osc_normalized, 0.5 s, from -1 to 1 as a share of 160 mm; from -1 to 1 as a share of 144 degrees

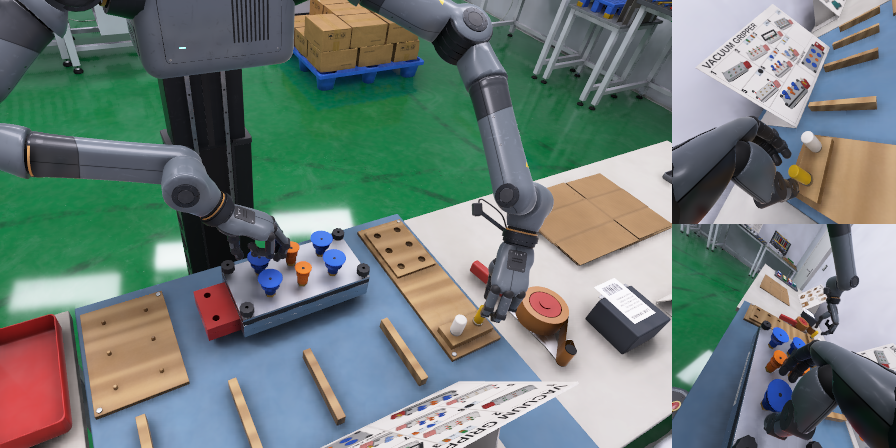R 333 -23 139, 1 5 -100, 35 94 5, 57, tips 17 10 123, 27 83 125, 6 83 125, -13 41 66. L 604 371 94, 0 0 -100, -76 65 0, 30, tips 17 -24 124, 26 -70 125, 6 -70 124, -13 -40 67. Base. Camera 937 -230 821, -62 39 -68, 46 88 9

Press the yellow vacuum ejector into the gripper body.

[0.140, -0.466, 0.321, -0.001, 0.003, -0.061, -0.19, 0.000, 0.000, 0.000, 0.000, 0.000, 0.000, 0.000, 0.000, 0.000, 0.000, 0.000, 0.000, -0.024, -0.026, -0.122, -0.004, -0.001, 0.000, 0.67, -0.001, -0.048, 0.004, -0.007, 0.062, 0.000, 0.000, 0.043, 0.000, 0.000, 0.000, 0.000, 0.000, 0.000, 0.000]
